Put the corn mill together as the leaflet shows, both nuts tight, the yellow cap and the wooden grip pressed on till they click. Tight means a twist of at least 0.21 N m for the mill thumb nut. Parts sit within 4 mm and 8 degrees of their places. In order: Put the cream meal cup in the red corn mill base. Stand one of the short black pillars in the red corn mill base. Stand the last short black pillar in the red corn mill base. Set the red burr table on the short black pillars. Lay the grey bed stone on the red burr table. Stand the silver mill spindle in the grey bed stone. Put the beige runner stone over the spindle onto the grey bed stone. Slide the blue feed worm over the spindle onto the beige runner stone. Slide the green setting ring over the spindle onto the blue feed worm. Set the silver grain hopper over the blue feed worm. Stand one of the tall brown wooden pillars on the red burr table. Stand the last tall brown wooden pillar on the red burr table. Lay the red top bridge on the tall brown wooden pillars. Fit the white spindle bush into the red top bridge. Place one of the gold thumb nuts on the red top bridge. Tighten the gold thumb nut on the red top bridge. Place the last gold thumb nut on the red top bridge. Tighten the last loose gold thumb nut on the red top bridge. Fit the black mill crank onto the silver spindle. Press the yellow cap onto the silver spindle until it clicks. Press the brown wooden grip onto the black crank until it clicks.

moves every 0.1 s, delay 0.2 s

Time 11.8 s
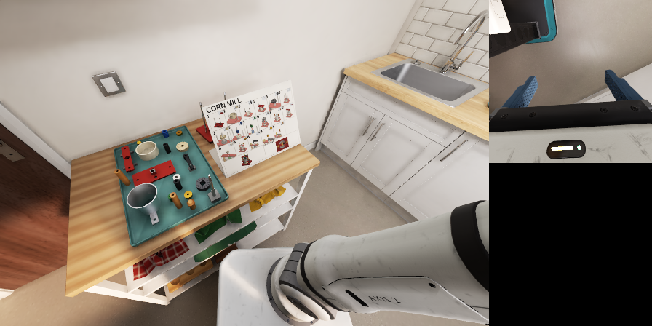C549 R626603207499600501600501505110e552515256 E498550

B511477599
R499500500 B512478600
B508473589
B507472574
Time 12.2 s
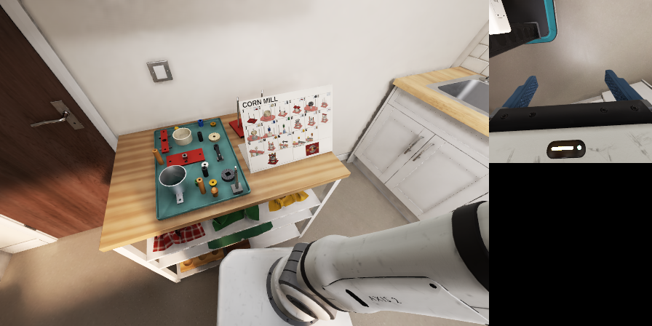C550 R627602207499600500600501505110e554515255 E498550

B508474563
B508472556
R501500498500501500500 B507470545
R502502497 B507470540
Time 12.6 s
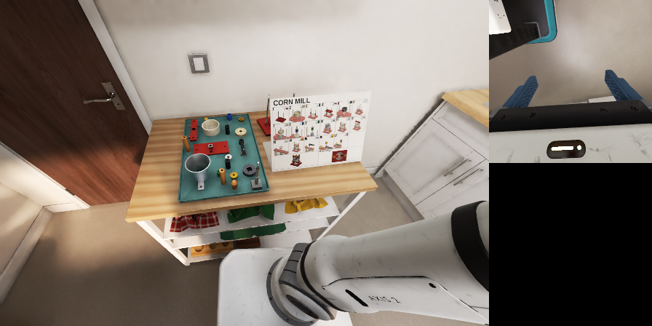C550 R627601206500600500600500505110e555515254 E498550

B506469532
hold
hold
hold
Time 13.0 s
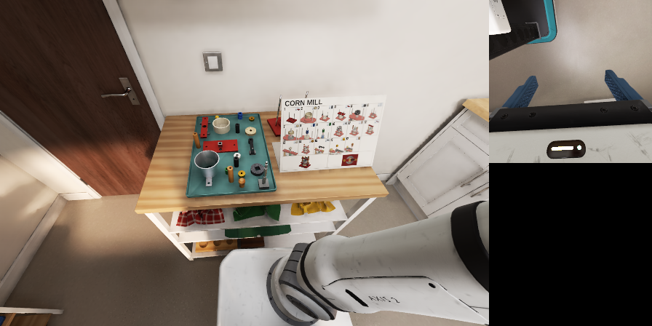C550 R627601206499600500600501504110e554515255 E498550

hold
R500500500
hold
hold
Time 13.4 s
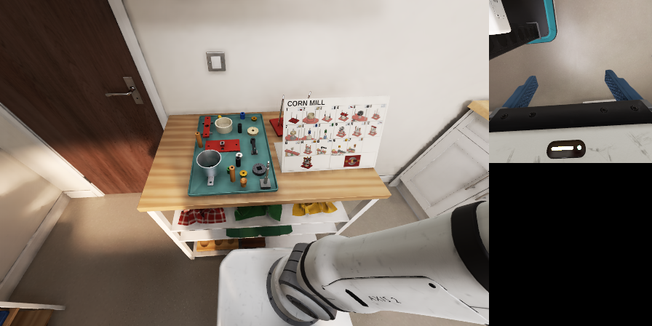C550 R627602206499600500600501504110e554515255 E498550

hold
hold
hold
B500500500
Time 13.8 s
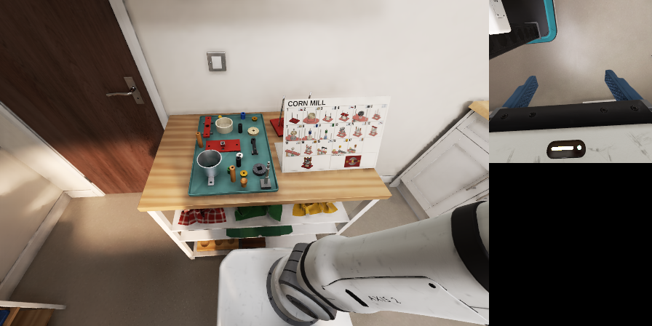C550 R627602206499600500600501504110e554515256 E498550

R500498500
R500493500e500493500
R500486500e500485500
R500479500e500479500
R500475500e499478501
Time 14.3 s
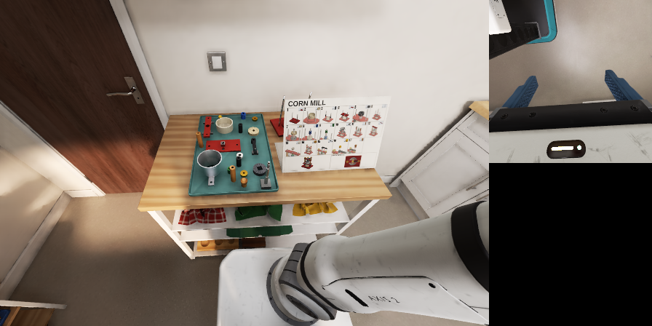C550 R627601206499600500600501504110e553515256 E498550

R500473500e499478501
R500476501e499479500
R500479500e500479500
R500480500e500479500
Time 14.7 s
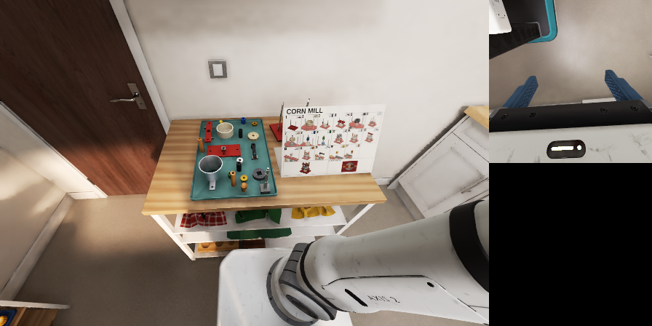C550 R627600206499600500600501504110e553515256 E498550

R500479500e500479500
R500479501e500479500
R500478500e500479500
R500479500e500479500
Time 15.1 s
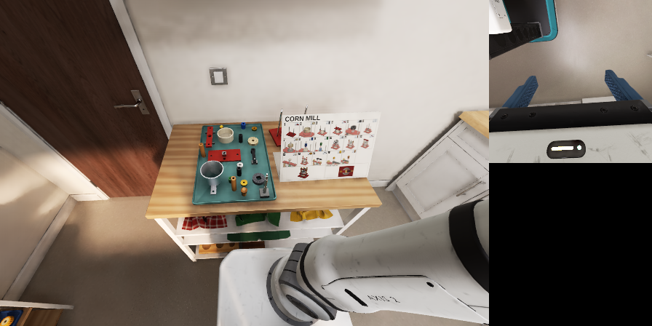C550 R627600206499600500600501504110e553515256 E498550

R500480500e500479500
R500480500e500479500
R500481500e501479500
R500486500e502480499
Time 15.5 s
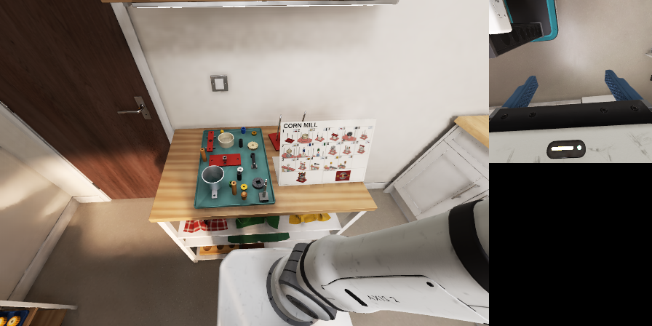C550 R627600206499600500600501504110e553515256 E498550

R500493500e501488499
hold
hold
hold
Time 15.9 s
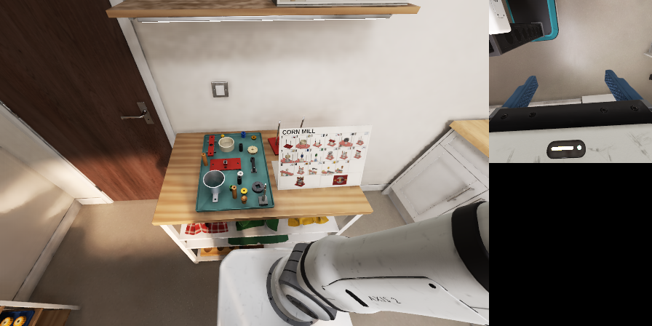C550 R627602206499600500600501504110e554515255 E498550

hold
hold
B506500500
B518500501
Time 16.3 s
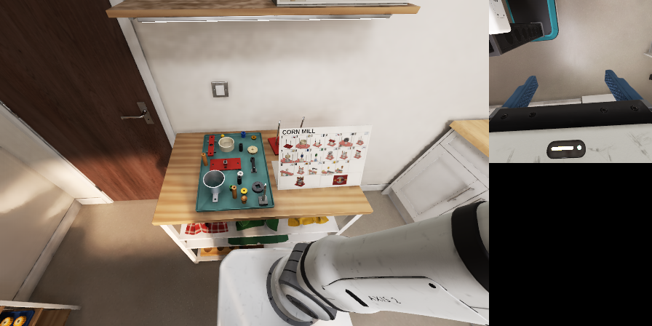C550 R627602206499600500600501504110e554515255 E498550

B530500501
R500499505 B538500504
B540501505
B535501505
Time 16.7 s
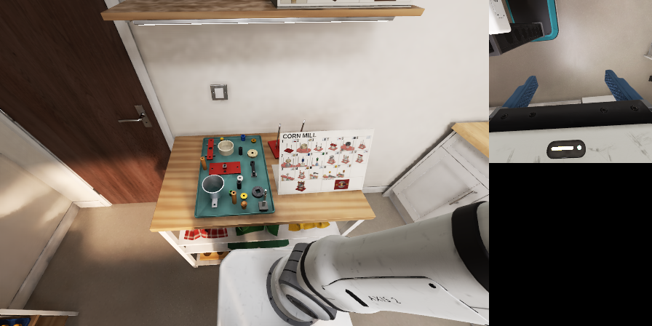C550 R627602206499600500600501504110e554515253 E498550

B524501506
hold
hold
hold
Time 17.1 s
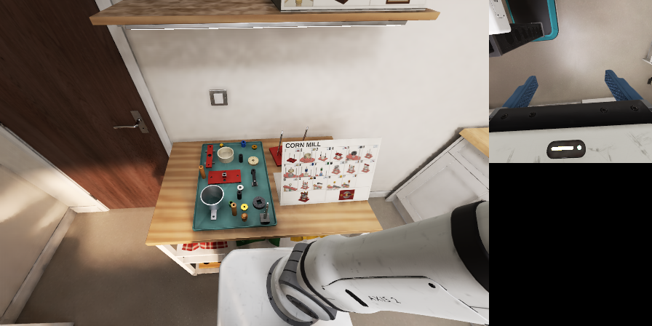C550 R627601206499600500600501504110e554515254 E498550

hold
hold
hold
hold
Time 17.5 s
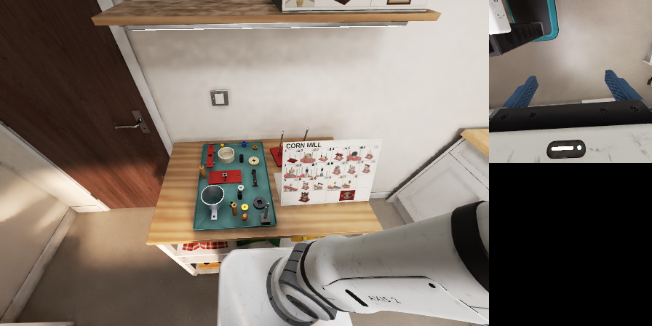C550 R627602206499600500600501504110e554515255 E498550

hold
hold
R502501513 B500500500
R505502527500501499500
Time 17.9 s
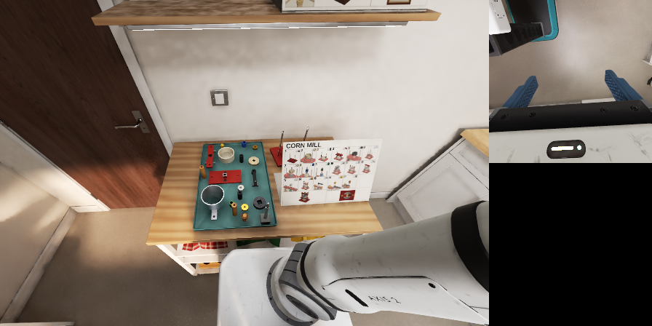C550 R627602206499600500600501504110e554515255 E498550

R507503542
R508504550500501500500
R509505554
R509505556501501500500
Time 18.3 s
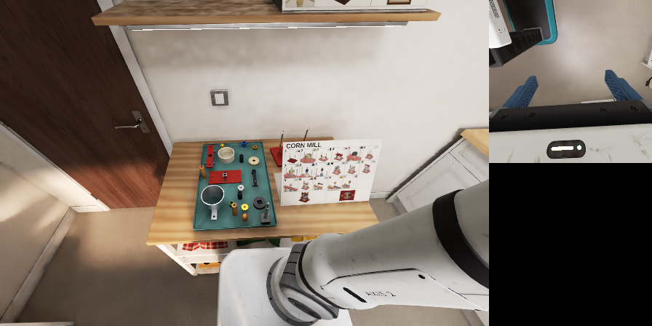C550 R629603219500600500600500503110e551514259 E498550

R506504557
R504504557501501500500
R501504557501502500500
R498504557
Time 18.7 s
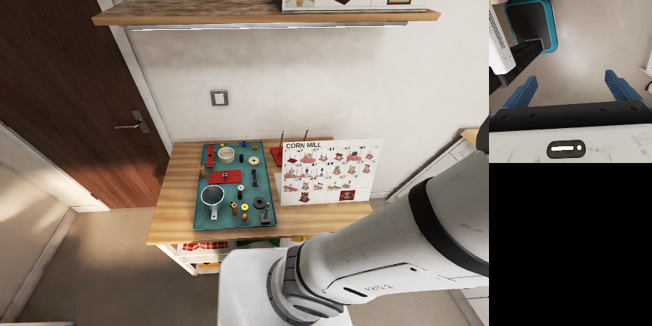C550 R632605242500600500600500502110e548514264 E498550

R495504558
R494504558501501499500
R493504557
R493504557501501500500
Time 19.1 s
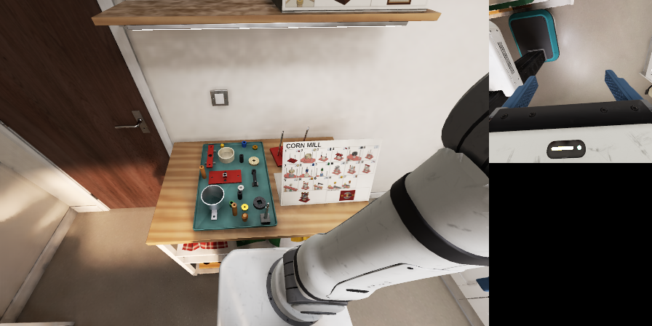C550 R631607266500600500600500500110e545513267 E498550

R491504556
R488504556501501501500
R484504555
R481504555501501500500
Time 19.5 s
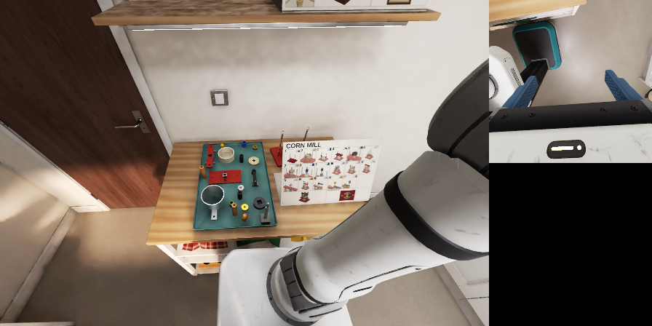C550 R627609290500600500600500499110e544513269 E498550

R480504554501501500500
R479504553501501500500
R479504553501501500500
R478503553501501500500
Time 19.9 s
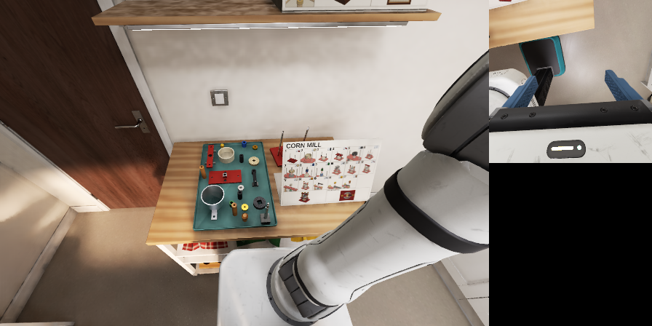C550 R619610312500600500600500497110e545513271 E498550

R476503553501501501500
R474504551501501501500
R470504549
R466504547501501500500
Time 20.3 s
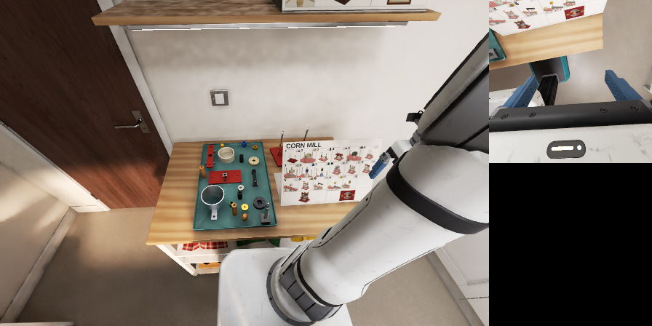C550 R610612334500600500600500496110e547514276 E498550

R464503545
R463503543500501501500
R462503543500501501500
R461504543501501501500
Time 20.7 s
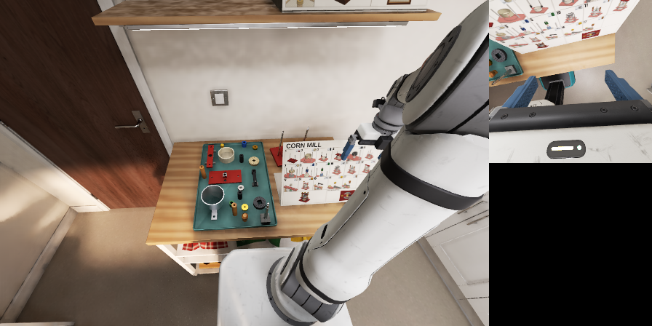C550 R595613353501600500600499494110e548515283 E498550

R461504542501501501500
R461504542
R462503543500501500500
R461504543
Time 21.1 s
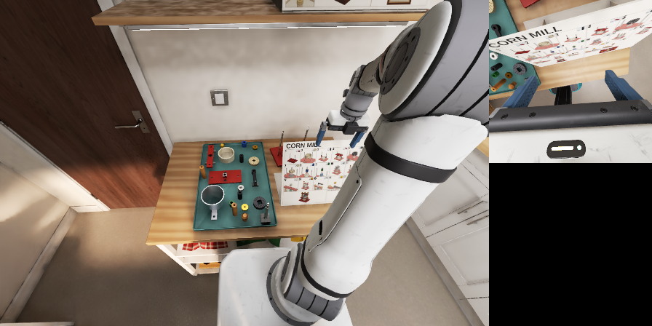C550 R579615371500600500600500493110e547517292 E498550

R461505542501501501500
R461506541501501501500
R460511538
R458517535
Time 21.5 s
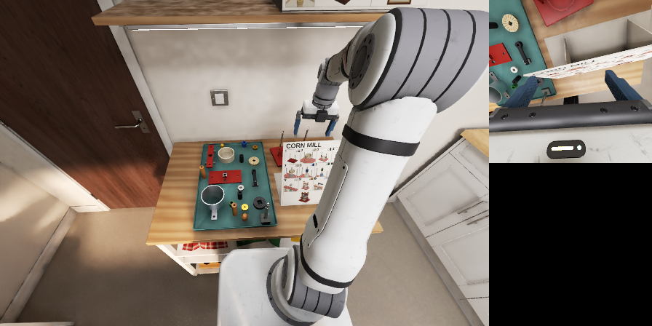C550 R563617389500600500600500491110e545520304 E498550

R457523531501501500500
R458526527
R458528525500501501500
R458529524500501501500
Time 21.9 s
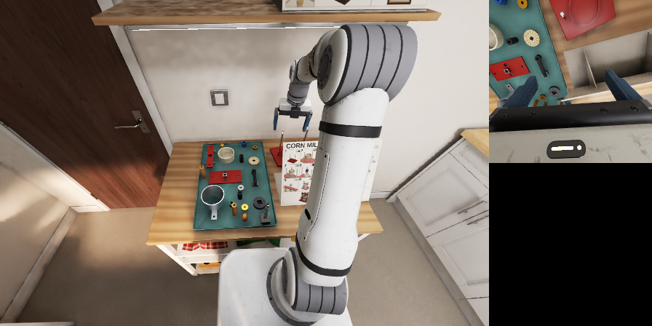C550 R545625403501600500600499490110e540526317 E498550

R457530522
R455529520
R454529517501501500500
R454529515
